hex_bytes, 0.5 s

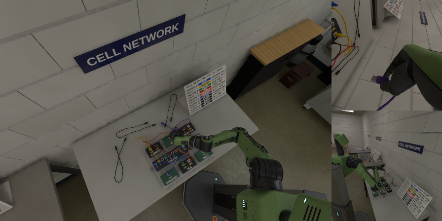R 69 961 293, -41 47 78, -90 -6 -44, 3, tips 15 35 124, 16 60 125, 7 45 62, -10 44 56. Base. Camera 2116, 2 91 42, 100 -2 0

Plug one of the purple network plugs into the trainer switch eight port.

C7B7157C77929B9771FFF800800800800800800800800800800800800800800800
